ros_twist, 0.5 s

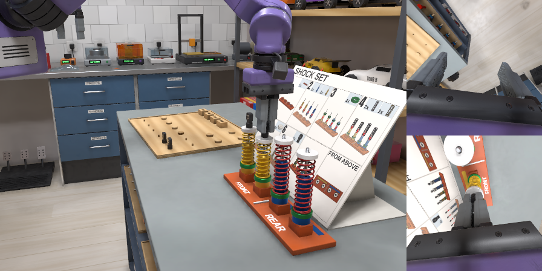R 238 -706 996, 1 0 -100, -70 71 0, 8. L 490 165 1153, 0 0 -100, 0 100 0, 94. Base. Camera -474 -966 1220, 82 48 -31, 50 -86 0

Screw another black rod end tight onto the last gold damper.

right_twist: {linear: {x: 0.000, y: 0.001, z: 0.000}, angular: {x: 0.00, y: 0.00, z: -2.24}}
right_gripper: {position: 0.000}
left_twist: {linear: {x: 0.000, y: 0.000, z: 0.000}, angular: {x: 0.00, y: 0.00, z: 0.00}}
left_gripper: {position: 0.094}
cmd_vel: {linear: {x: 0.000, y: 0.000}, angular: {z: 0.000}}
